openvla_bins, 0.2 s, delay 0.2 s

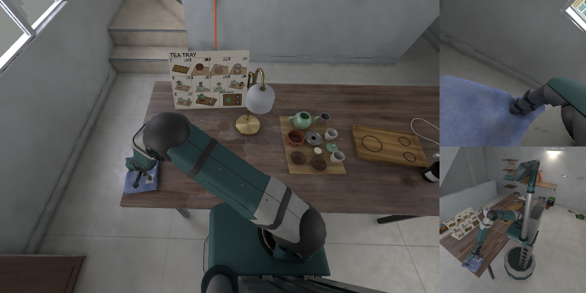R -370 123 880, 2 51 86, -87 -41 26, 96, tips 17 -9 122, 21 96 127, 5 108 125. Base. Head 0 60. Camera 848, 0 -50 -87

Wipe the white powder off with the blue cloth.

128 95 147 127 134 139 253 128 128 128 128 128 128 128 128 128 128 128 128 128 128
